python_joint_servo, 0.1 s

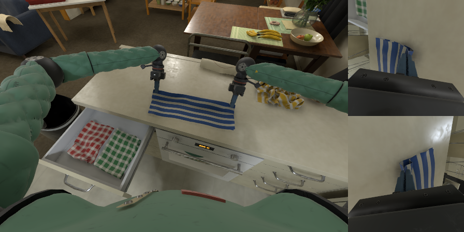R joints 62 58 -79 103 -84 94 -31, 641 -331 956, -44 12 -89, -86 22 45, 2. L joints 75 29 -92 84 95 -99 -48, 755 104 956, -44 11 -89, 86 -23 -45, 3. Torso joints 830. Base. Head 0 55. Camera 132 -2 1580, 57 0 -82, 0 -100 0
right.servo_j([1.077, 1.006, -1.375, 1.801, -1.474, 1.645, -0.542])
right.gripper.move(0.002)
left.servo_j([1.300, 0.505, -1.611, 1.473, 1.662, -1.726, -0.843])
left.gripper.move(0.003)
torso.move(0.830)
base.move(0.000, 0.000, 0.000)
head.move(-0.002, 0.959)

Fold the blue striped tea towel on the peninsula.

right.servo_j([1.074, 0.962, -1.380, 1.702, -1.415, 1.698, -0.587])
right.gripper.move(0.000)
left.servo_j([1.290, 0.448, -1.619, 1.356, 1.705, -1.793, -0.892])
